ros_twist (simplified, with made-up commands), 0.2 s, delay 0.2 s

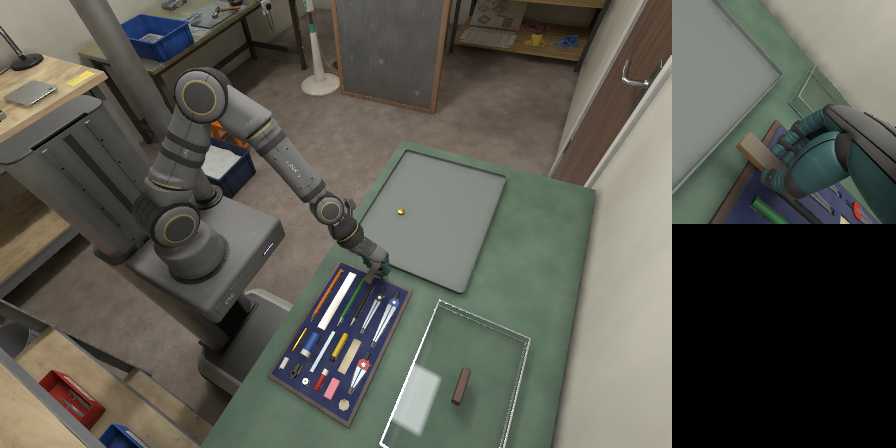R 437 196 60, 0 0 -100, 100 -3 0, 14, tips 13 24 104, 18 51 105, 3 52 105. Base. Camera 633 -188 799, -37 49 -79, 87 49 -11

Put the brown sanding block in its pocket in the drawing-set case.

twist: {linear: {x: 0.041, y: -0.228, z: 0.002}, angular: {x: 0.00, y: 0.00, z: 0.00}}
gripper: {position: 0.000}
thumb: {thumb_x: 0.000, thumb_y: 0.000, thumb_z: 0.000}
index: {index_x: 0.000, index_y: 0.000, index_z: 0.000}
middle: {middle_x: 0.000, middle_y: 0.000, middle_z: 0.000}
cmd_vel: {linear: {x: 0.000, y: 0.000}, angular: {z: 0.00}}
